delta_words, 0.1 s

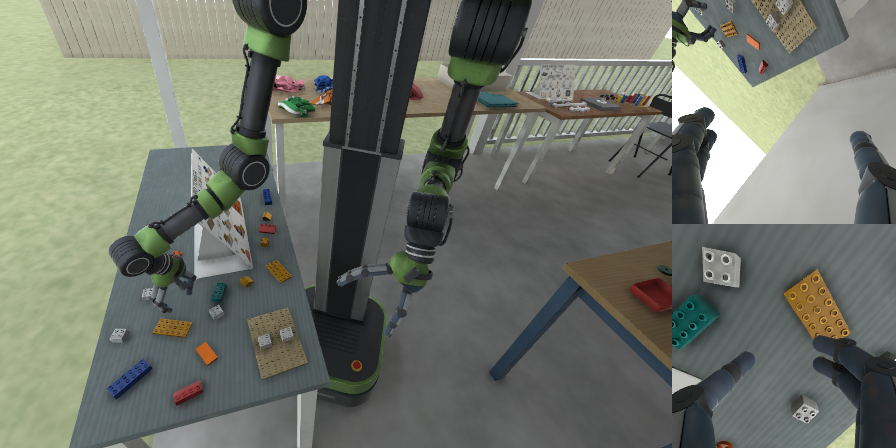R -402 814 578, -1 100 -5, -56 -5 -82, 56, tips 0 -37 146, 12 36 146, -12 36 146. L 112 572 415, -69 66 -30, 71 54 -45, 126, tips 0 75 145, 12 -74 147, -12 -74 147. Base. Camera 879, 5 65 76, 100 -8 0

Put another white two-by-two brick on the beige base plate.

R left 62 away 28 tipaway 3 ccw 32 open 1t500501500i500500500m500500500 L right 0i500500500m500500500 B500500500
